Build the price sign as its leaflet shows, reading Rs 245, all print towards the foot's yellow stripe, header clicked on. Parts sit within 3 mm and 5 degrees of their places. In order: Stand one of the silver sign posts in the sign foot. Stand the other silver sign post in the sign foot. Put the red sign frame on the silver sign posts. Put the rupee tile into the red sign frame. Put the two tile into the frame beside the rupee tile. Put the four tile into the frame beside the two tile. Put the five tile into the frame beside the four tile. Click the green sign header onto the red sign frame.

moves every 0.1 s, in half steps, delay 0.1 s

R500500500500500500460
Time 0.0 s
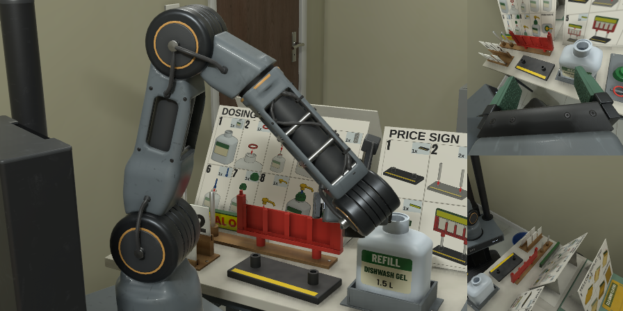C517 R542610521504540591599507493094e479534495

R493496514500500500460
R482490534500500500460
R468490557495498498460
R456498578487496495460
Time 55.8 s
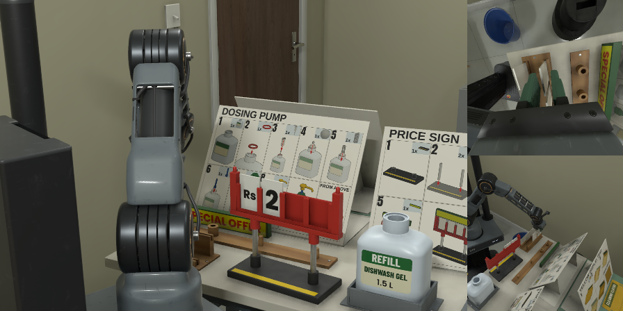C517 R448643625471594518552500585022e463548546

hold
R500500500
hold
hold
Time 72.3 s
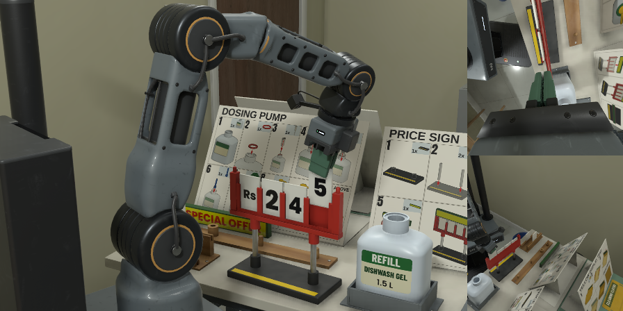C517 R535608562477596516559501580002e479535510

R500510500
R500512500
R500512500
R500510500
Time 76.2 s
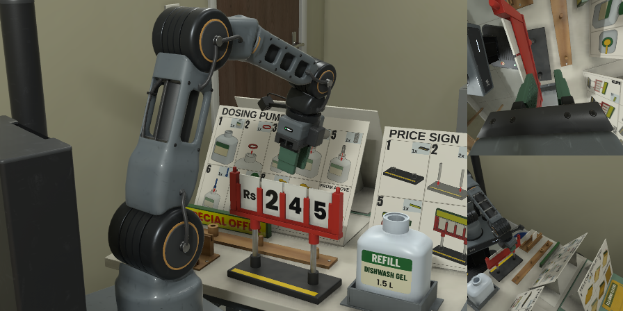C517 R521614589482598512558501582032e480538522

R453540583497498493500
R453542583497498493500
R455544583497498493500
R456546580497496493500
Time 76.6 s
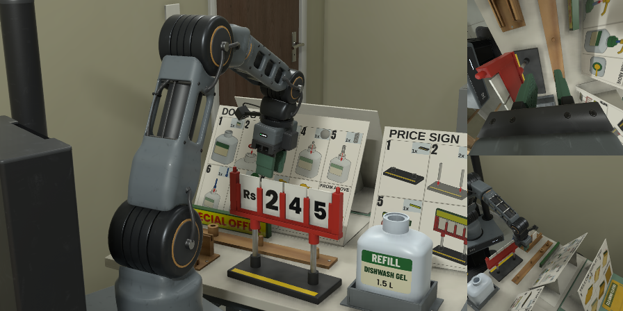C517 R512622605487599509556500583032e481541531

R456548580497498493500
R456550580497498493500
R456554578495498493500
R457556577494498492500
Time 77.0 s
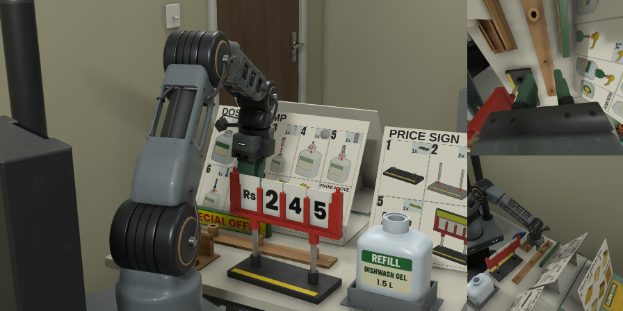C517 R502633625493600504555500584032e479553550

R459558577496498491500
R460560574497496493500
R463564566498498494500
R468564557498498496500
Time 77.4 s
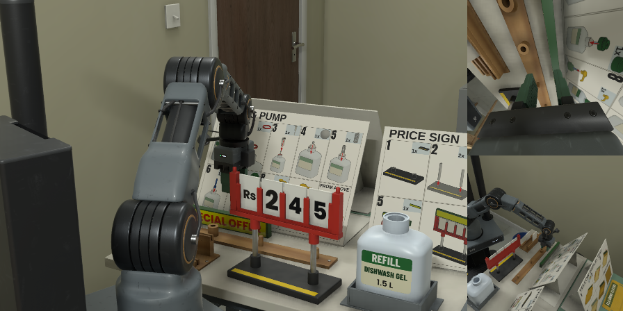C517 R493646641498600500553501585032e476568564

R480556539
R491542519
R499524507
R499510503
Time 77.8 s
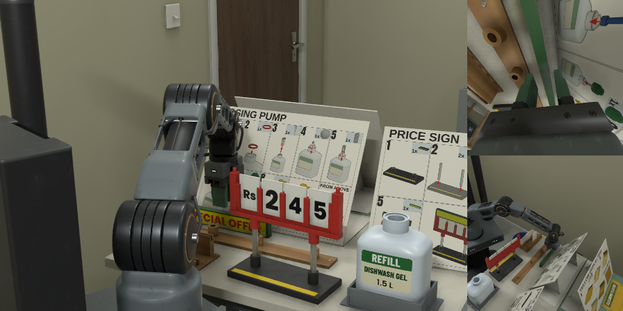C517 R489656648500600499552501585032e475577569

hold
hold
hold
R501514497
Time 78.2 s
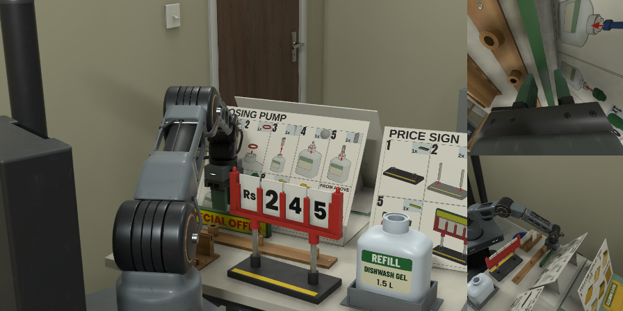C517 R488657648500600500552500585032e475577569

R501528497
R499536498
R499536498
R500530500
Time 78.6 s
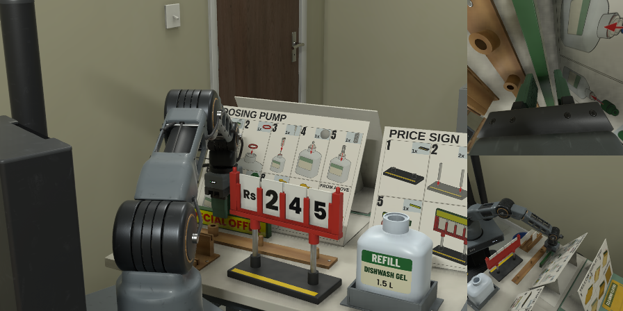C517 R488664647500600500552501585032e475580571

R500520500500500500468
R500512500
hold
hold
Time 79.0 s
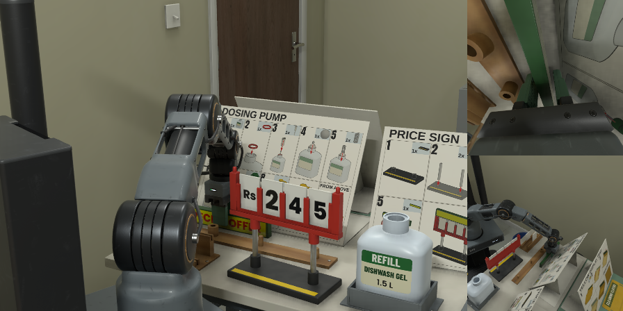C517 R488667647500600499552501585025e475581571

hold
hold
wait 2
R505478491
R511454480
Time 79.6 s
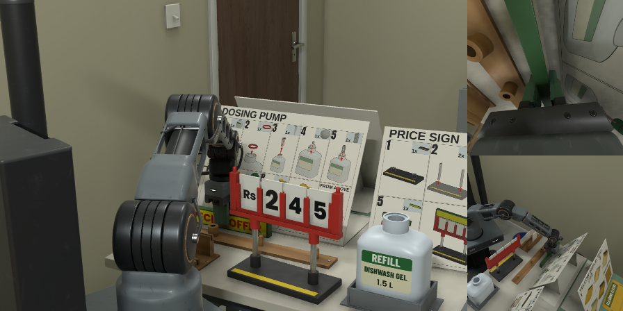C517 R488667647500600499552501585017e476580571

R520436461
R526428445500502500500
R529424435
R529424431498502501500
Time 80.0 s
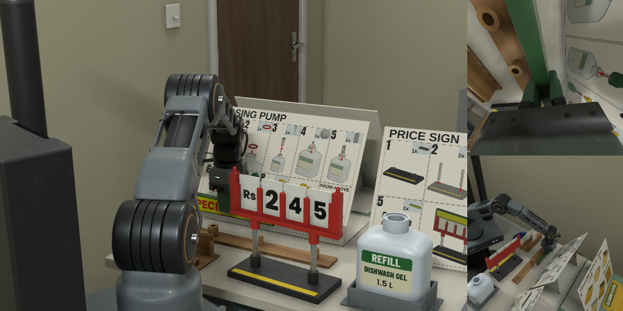C517 R492655640500600500553500585017e477569564

R530428428498504501500
R530430428
R532430427497504499500
R532430427
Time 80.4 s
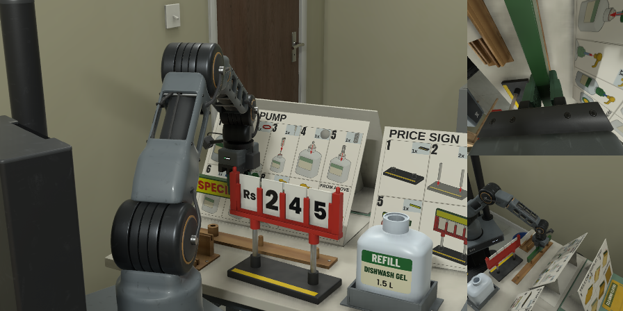C517 R498639625499600501554500584017e478553550

R531432426498502501500
R533434425498504501500
R533434425
R532436423500502500500
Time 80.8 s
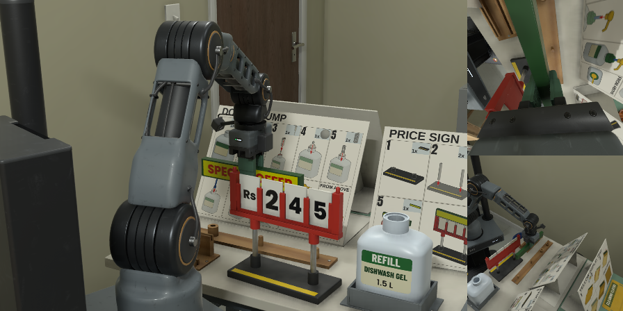C517 R505624609500600500556500583017e477543535

R533438420500502500500
R535440419497504499500
R535444419
R535452419498502501500
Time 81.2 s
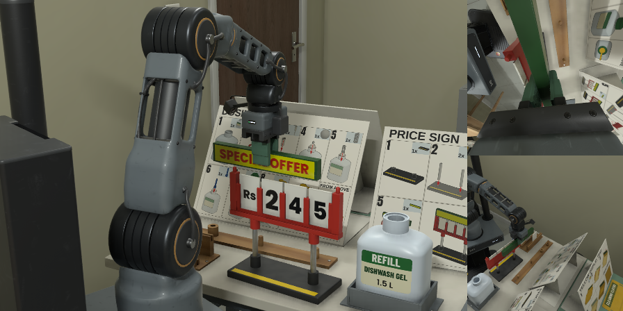C517 R513609590500600500558500581017e473535517

R533470425
R529490435498502501500
R517512458
R509524481
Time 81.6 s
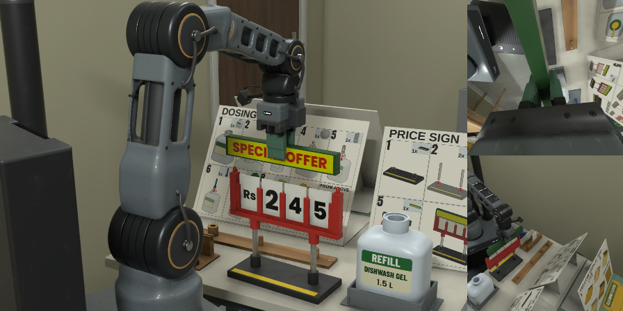C517 R519604577499600500559500581017e471534510

R504520494
R502510499
hold
hold
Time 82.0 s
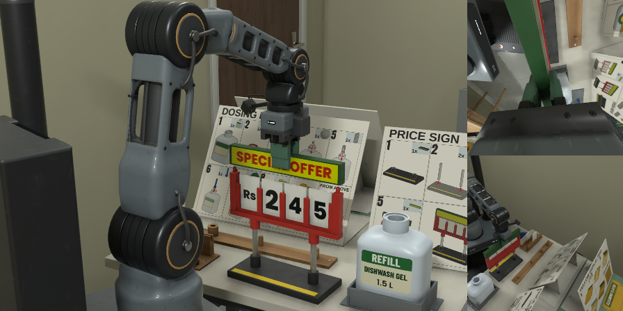C517 R520608574499600500559501581017e471534509

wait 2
R500500500
R500504500499500498500
R499508498
R499510498
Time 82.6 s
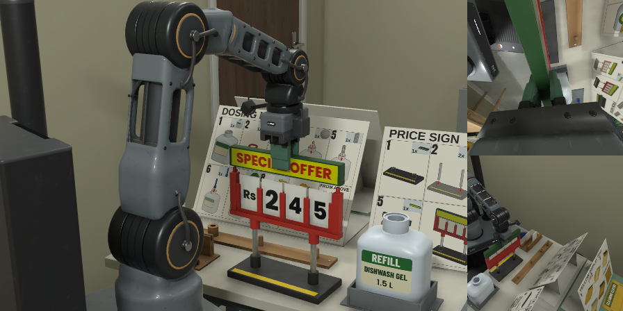C517 R520608574500600499559501580017e471534509

R500510500
R501510502
R500510500
R500510500
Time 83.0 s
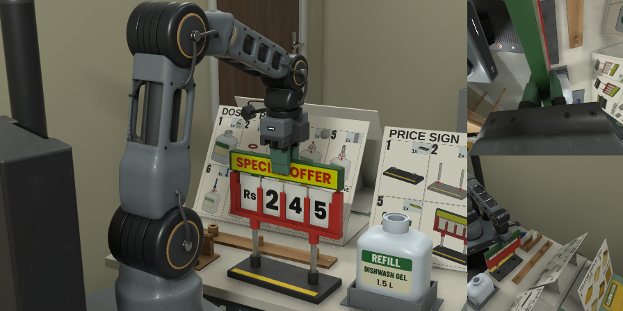C517 R520611574500600499559501580017e471534510

R500510500
R500510500
R502514499
R502518499
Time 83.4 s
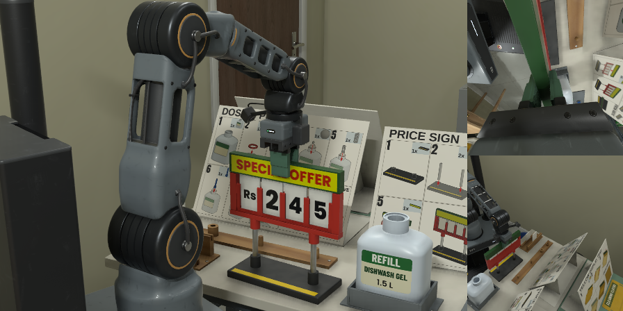C517 R520612574500600500559500581017e471534510

R500522500500500500500
R500524500
R501500502
hold
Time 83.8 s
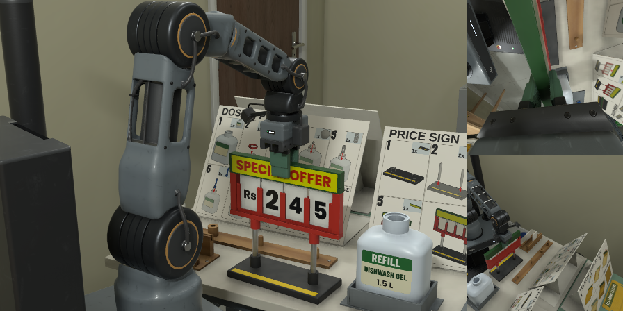C517 R520612574500600500559500581017e472534510

hold
hold
hold
hold
R499502498500500500515
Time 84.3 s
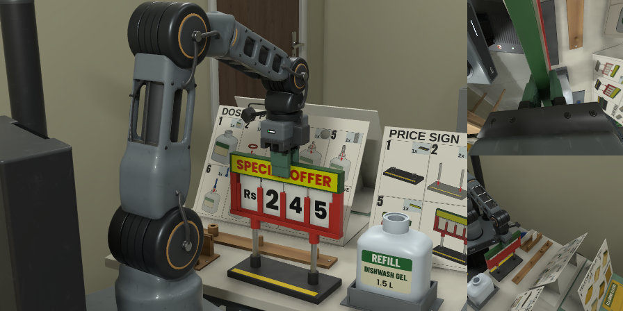C517 R520612574500600500559500581017e471534510

hold
hold
hold
hold
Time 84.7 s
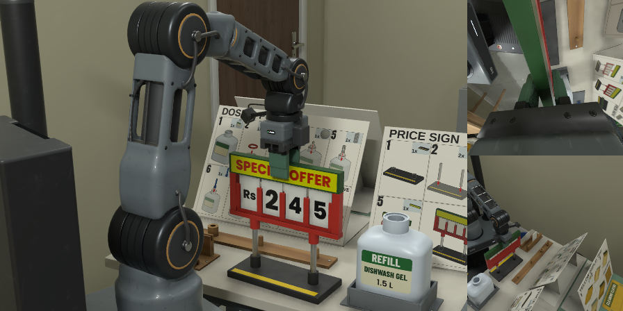C517 R520612574500600500559500581032e471534510

hold
R500498500500500500540
R500482500500500500540
R500458500500500500540
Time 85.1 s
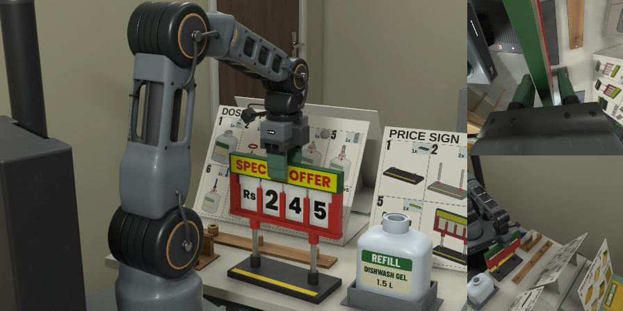C517 R520612574500600500559501581046e471534510

R497436493500500500540
R490422487500500500535
R483418477
R478422470
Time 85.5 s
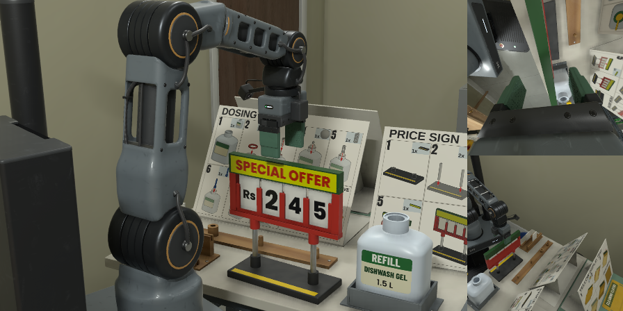C517 R518595571500600500559500581086e467533504

R478438470
R481456478
R489476485
hold
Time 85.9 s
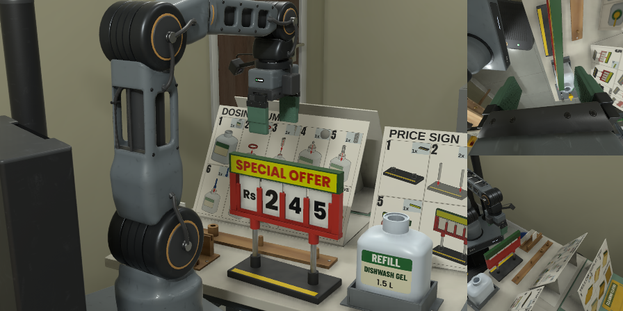C517 R514585567500600500559500581094e463533499

R499500498
hold
hold
hold
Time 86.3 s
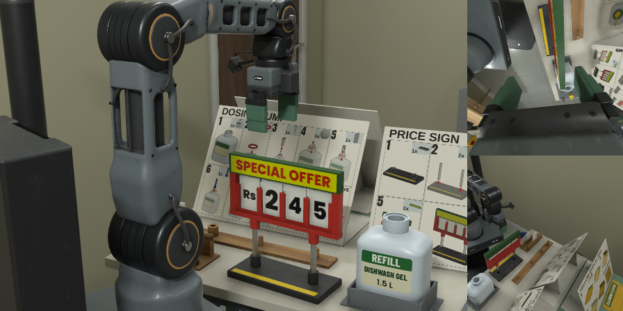C517 R514585566500600500559500581094e462533498

hold
hold
hold
hold
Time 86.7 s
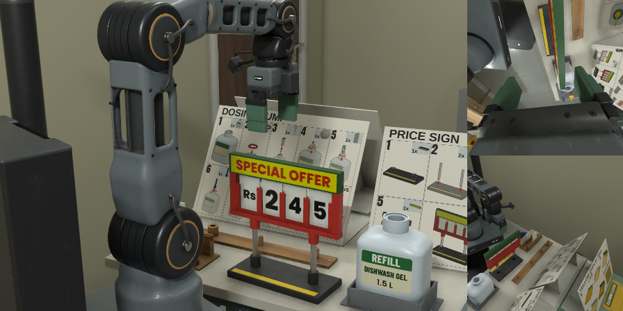C517 R514585566500600500559501581094e462533498

done
